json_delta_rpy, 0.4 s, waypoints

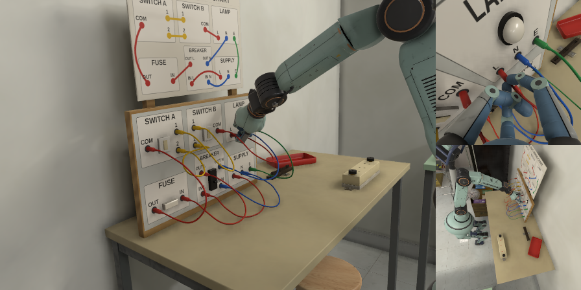R 598 -61 214, 73 -34 -59, -69 -37 -63, 13, tips 0 28 100, 8 1 142, -8 1 143. Base. Camera -84 804 425, 65 -73 -21, -75 -66 -6

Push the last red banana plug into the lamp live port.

{"arm": {"position": {"x": 0.3, "y": 0.0, "z": -0.3}, "grip": 0.19, "thumb": {"thumb_x": 0.0, "thumb_y": 0.0, "thumb_z": 1.5}, "index": {"index_x": 9.8, "index_y": 6.6, "index_z": 0.2}, "middle": {"middle_x": -9.7, "middle_y": 7.1, "middle_z": 0.2}}, "base": {"forward": 0.1, "left": 0.0, "turn_left": 0.0}}
